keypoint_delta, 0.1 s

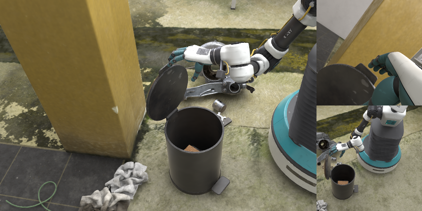R 13 821 916, -50 85 19, -79 -53 32, 89, tips 15 -5 125, 21 98 125, 4 99 126, -13 99 122, -28 98 106. Camera 1441, -7 74 67, 100 9 0

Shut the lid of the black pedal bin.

R454474514522505493507515499t500500500m500500500r500500500l500501500
